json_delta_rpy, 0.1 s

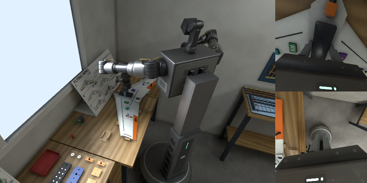R 403 -285 171, 0 0 -100, -37 -93 0, 12. L 448 282 56, 1 1 -100, 74 -68 0, 55. Base. Camera -759 759 1116, 70 -35 -62, -41 -91 4

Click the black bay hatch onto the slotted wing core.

{"left": {"grip": 0.59}}
